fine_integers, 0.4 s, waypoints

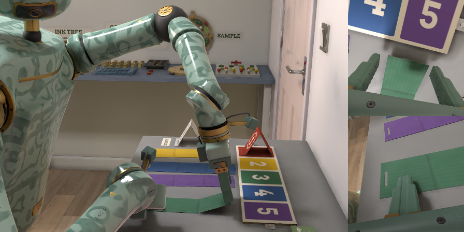R 420 -13 709, -2 82 -57, 100 3 -1, 0. L 603 17 741, 23 1 -97, 3 -100 -1, 79. Base. Camera 583 -962 1200, -10 95 -29, 99 10 0
42026,-1277,70870,-16126,-16505,-8436,0,60325,1718,74122,-31100,-519,-3650,7926,0,0,0

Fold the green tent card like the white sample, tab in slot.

42037,-1310,70428,-16213,-16545,-8327,6,61819,1616,75442,-30442,-7613,-689,3926,2,-12,-1
